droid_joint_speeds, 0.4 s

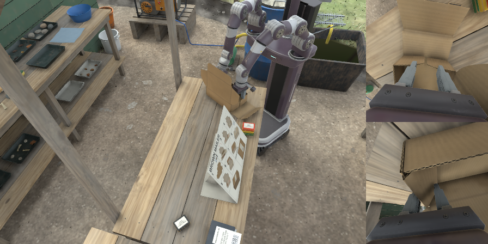R joints -12 33 38 95 8 -19 3, 521 -97 60, 54 7 -84, -4 100 6, 36. L joints -8 38 29 77 -1 35 -82, 504 125 81, 1 1 -100, 100 -2 1, 52. Torso joints 783. Base. Camera 1428 930 1288, -33 -56 -76, -80 59 -8

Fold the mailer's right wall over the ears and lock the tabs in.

[0.00, 0.05, 0.01, -0.04, -0.02, -0.03, 0.01, 0.62, 0.00, 0.00, 0.00, 0.00, 0.00, 0.00, 0.00, 0.44, 0.000, 0.000, 0.000, 0.000]
